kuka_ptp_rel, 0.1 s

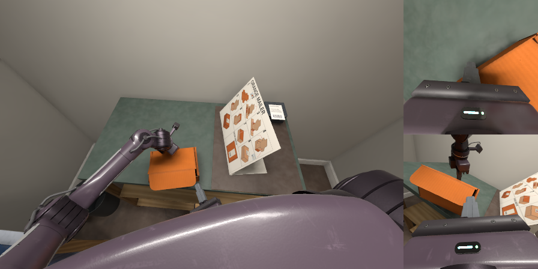R joints -31 21 -61 100 62 17 -13, 293 -55 141, 98 8 -16, 13 -91 40, 0. L joints 36 17 -58 76 -44 -57 46, 545 30 82, 38 -5 -92, -74 -62 -27, 0. Torso joints 943. Base. Head -16 56. Camera 122 -19 782, 54 -15 -83, -27 -96 0

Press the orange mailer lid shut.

R: GRIP(0.1)
L: PTP_REL {A1 0.39, A2 -1.94, A3 2.58, A4 -2.86, A5 -3.82, A6 -0.47, A7 0.54}
